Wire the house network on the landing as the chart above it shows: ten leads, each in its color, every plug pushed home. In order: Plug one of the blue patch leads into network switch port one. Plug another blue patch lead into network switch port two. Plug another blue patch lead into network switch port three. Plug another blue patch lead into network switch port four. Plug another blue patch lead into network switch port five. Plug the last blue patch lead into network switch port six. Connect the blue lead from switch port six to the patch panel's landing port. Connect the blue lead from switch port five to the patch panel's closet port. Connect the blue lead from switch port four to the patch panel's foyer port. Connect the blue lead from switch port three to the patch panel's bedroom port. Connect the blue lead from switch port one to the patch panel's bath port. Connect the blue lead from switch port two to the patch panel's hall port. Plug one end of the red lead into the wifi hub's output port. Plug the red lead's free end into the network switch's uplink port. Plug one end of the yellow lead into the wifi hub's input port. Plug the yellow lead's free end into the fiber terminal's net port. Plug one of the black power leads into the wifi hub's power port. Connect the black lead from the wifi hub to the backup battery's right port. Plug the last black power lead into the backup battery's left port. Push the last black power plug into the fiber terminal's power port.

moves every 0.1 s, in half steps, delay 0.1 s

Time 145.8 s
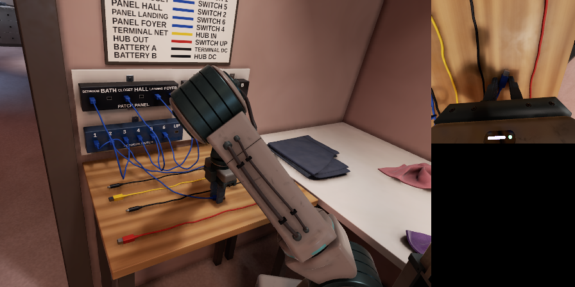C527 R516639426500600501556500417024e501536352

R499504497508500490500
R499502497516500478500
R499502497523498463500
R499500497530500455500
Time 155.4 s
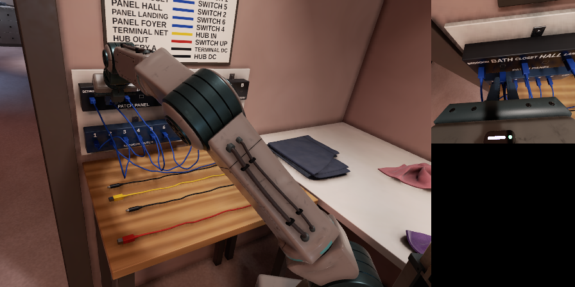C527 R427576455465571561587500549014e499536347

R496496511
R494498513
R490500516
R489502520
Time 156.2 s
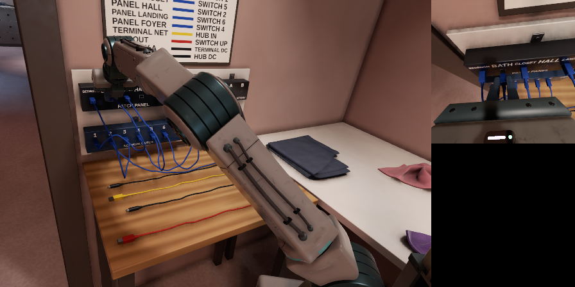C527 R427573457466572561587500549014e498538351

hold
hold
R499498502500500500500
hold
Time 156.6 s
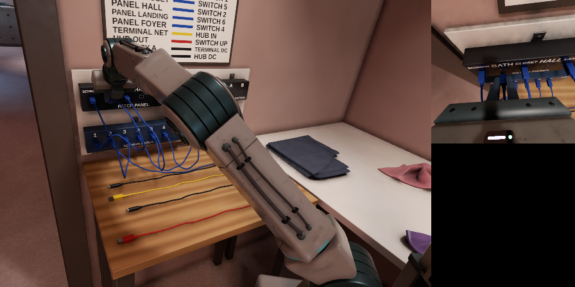C527 R427575457466572560587500549014e498538350

hold
R501498498
R501498496
R503500499
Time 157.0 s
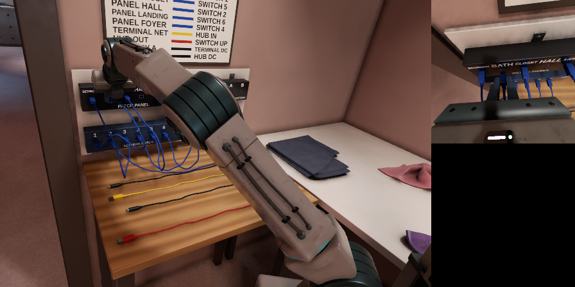C527 R427575457466572560587500550014e498538350

hold
R500500500
hold
hold
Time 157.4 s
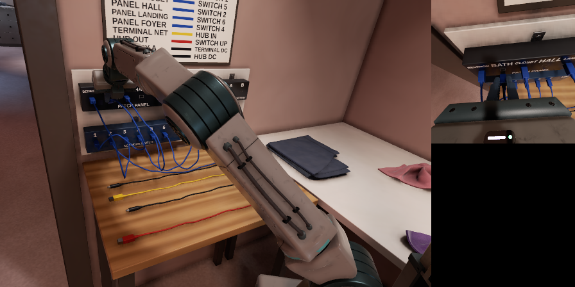C527 R427575457466572560587500550014e498538350

hold
R504500495
R508502488
R509508486502500501500
R505514491
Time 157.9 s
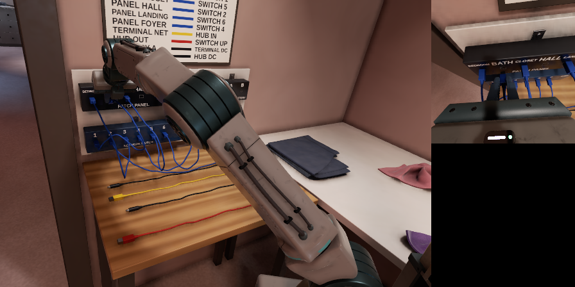C527 R427575455466572560587500550014e499536348

R502514494502500501500
R501510498
R503504499
hold
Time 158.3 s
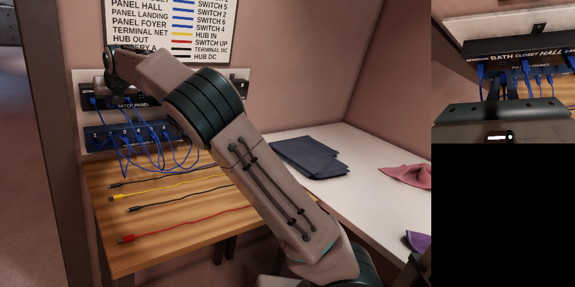C527 R428577454465571561587500550014e499535346

hold
hold
hold
R499496504
R500492506
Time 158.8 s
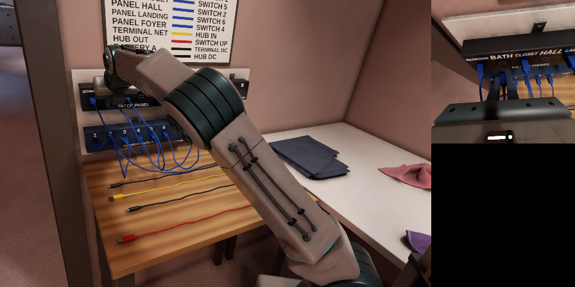C527 R428578454465571561587500550014e499535346

R499492508501500503500
R499494508
R497496509
R494500511
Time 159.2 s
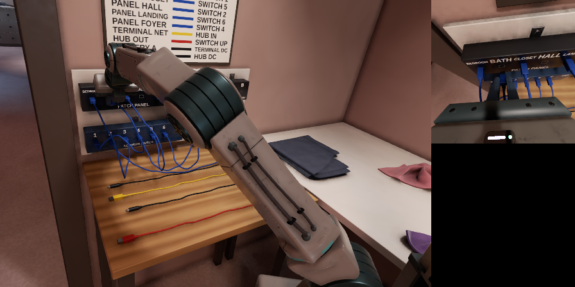C527 R428576456465570562587500550014e500535347

R494502511
R495502509
R495502509
R494500513
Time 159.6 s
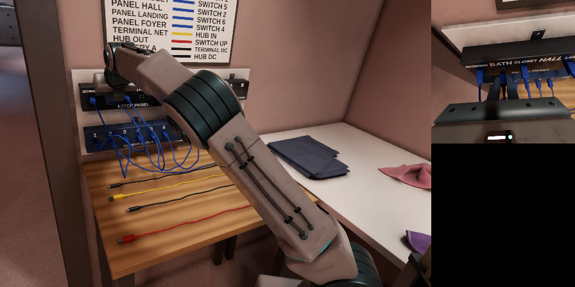C527 R427576457465571561587500550014e499537349

R490500518
R487502521
R486506523
R488508523
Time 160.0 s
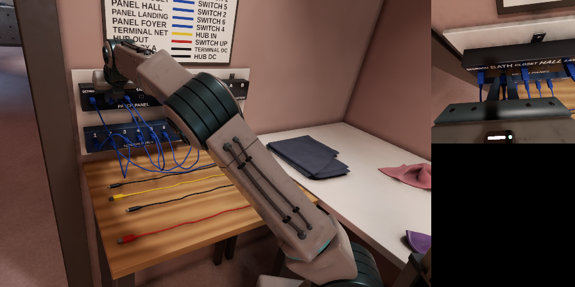C527 R426575458465571561587500550014e498538351

R490506522
R491506520
R491504520
R490504518
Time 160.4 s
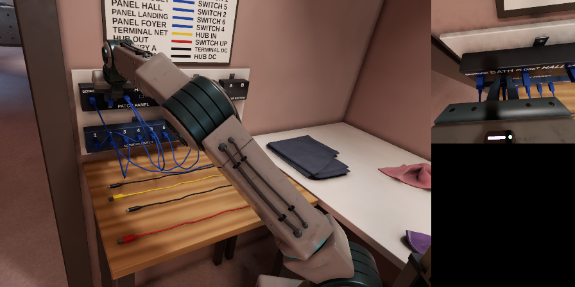C527 R425576461465571561587500550014e497541354

R490504518
R489506520
R488506523
R496504505500500500500
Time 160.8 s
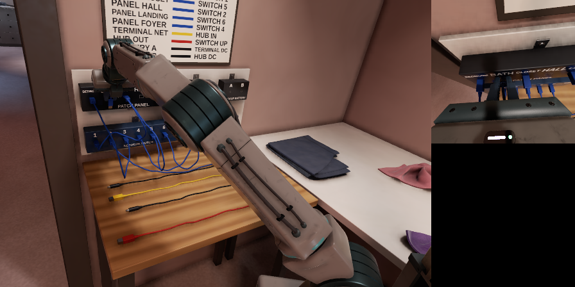C527 R424575462465572560587500550014e497542357

R496504505502500501500
hold
R498504506
hold
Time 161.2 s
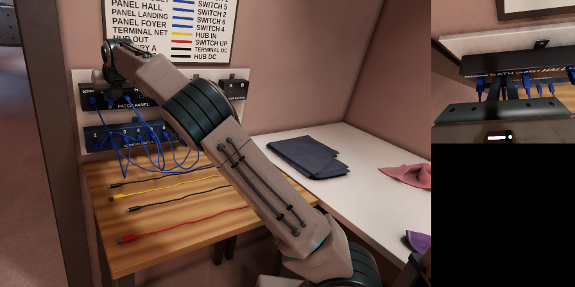C527 R424575462465572561587500550014e497542356

hold
R500504506502502501500
R501504504
hold
hold
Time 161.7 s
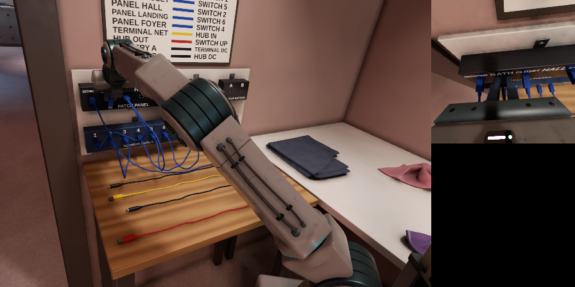C527 R424576462465571561587500550014e497541356

R510500482
R524498460
R539490429502500501500
R553488410502502501500
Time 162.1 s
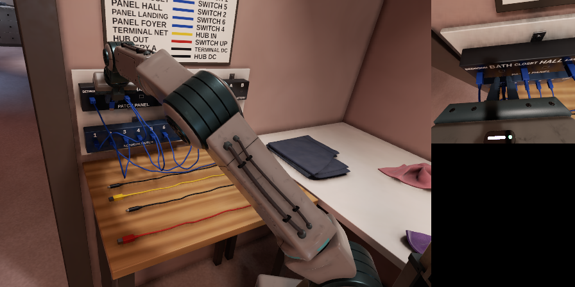C527 R428576456465571562587500549014e499538350

R564494399500508500500
R574502400500516500500
R586512413500528500500e526478384
R598520423500540500500e506504382
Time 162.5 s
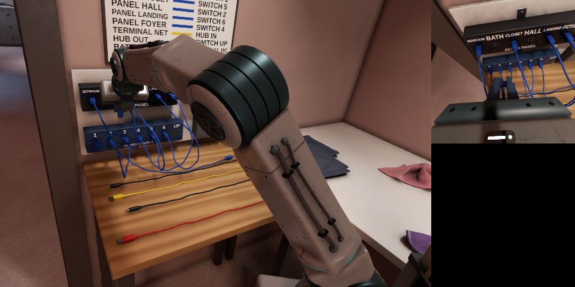C527 R442575436469570565590500543014e509525329

R603528433499552497500e483530387
R605534445499560497500
R605536453501562498500
R604538455501562498500
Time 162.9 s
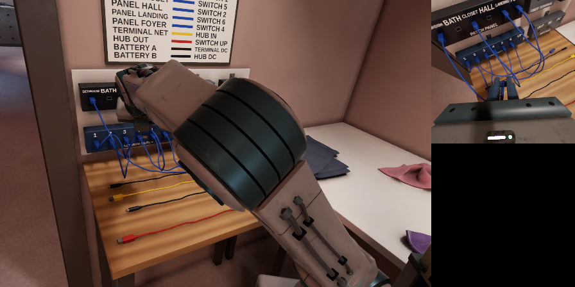C527 R463582423494570571600501508014e508529306

R604544461500562500500
R601554469500564500500
R599564481501564498500
R594572490501562498500
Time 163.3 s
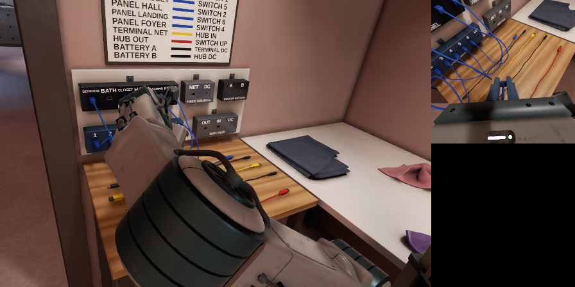C527 R485592416525570567593501464014e499542293

R589582505500560500500
R585588516498558499500
R578594524498554499500
R571592526500550500500e447570577
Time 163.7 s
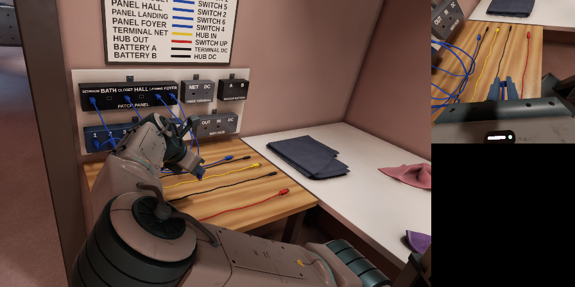C527 R503609417551570550570500428014e487558299

R554578520500540500500e459562566
R533562513499530502500e472548552
R508548501499518502500e484532528
R486542491
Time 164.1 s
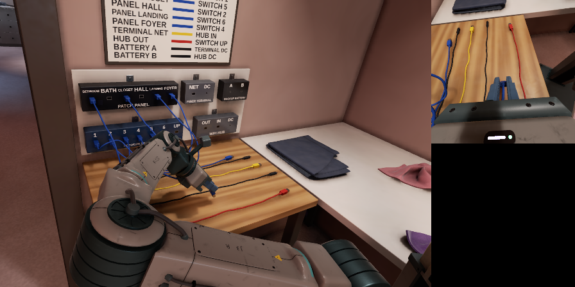C527 R513625421563570534548500412014e477571312

R473530487
R471522486500500500500
R475518487
R477524488
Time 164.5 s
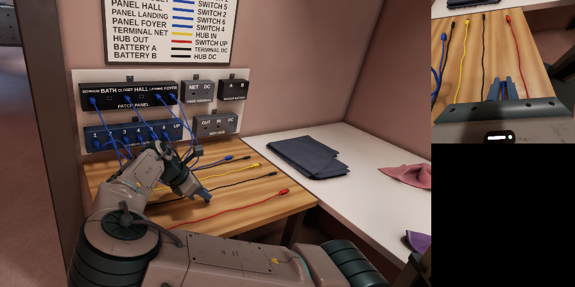C527 R508630419564569534546500411014e476575312

R479528489
R484530490
R489528494
R493524496497500503516
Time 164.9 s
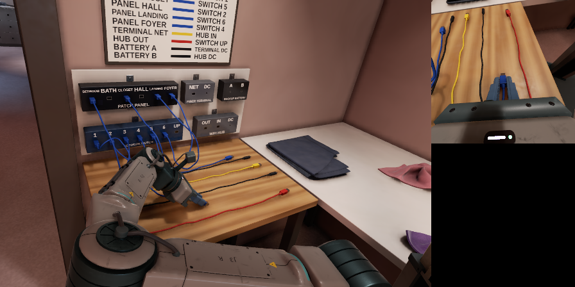C527 R504635417564569534547500412014e476579310

hold
hold
hold
hold
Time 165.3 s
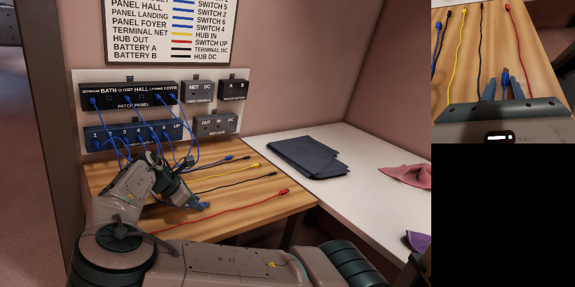C527 R504637416563570533547500412030e475579310

R498492499
R498484499
R498480499
R498482499
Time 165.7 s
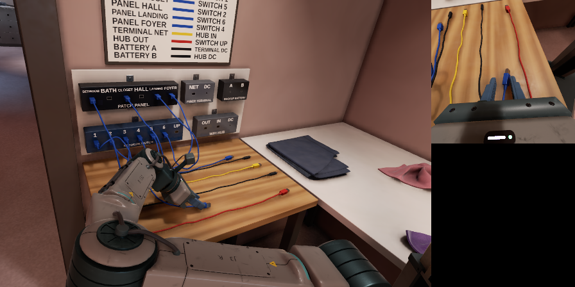C527 R504635416563570533547500412030e476578310

R498488499
hold
hold
hold
R506500502502514501500
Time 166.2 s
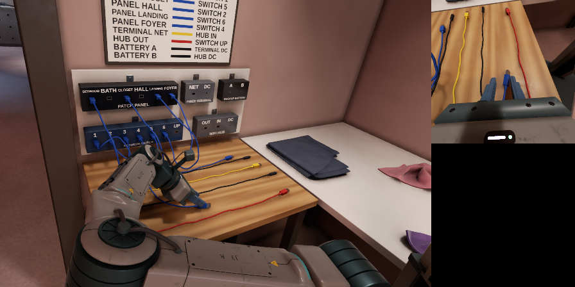C527 R503633416563570533547500412030e476577310

R509500503502528501500
R510502508500532500500
R508502509500528500500
R505502510500516500500
